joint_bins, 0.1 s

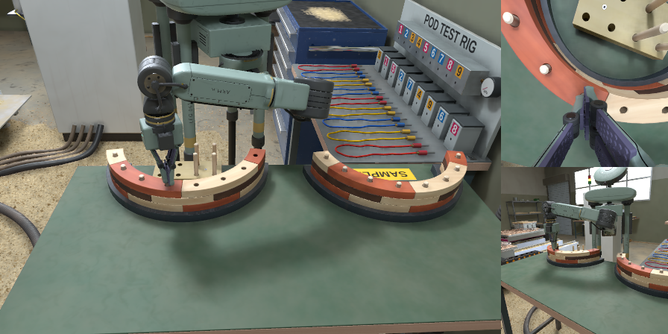R joints -9 104 73 110 70 101 78, 515 -328 94, 0 0 -100, 6 100 0, 0. Torso joints 587. Base. Camera 1244 -490 636, -72 38 -58, 44 90 4

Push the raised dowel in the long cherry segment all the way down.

124 130 123 134 122 129 124 64 128 128 128 128
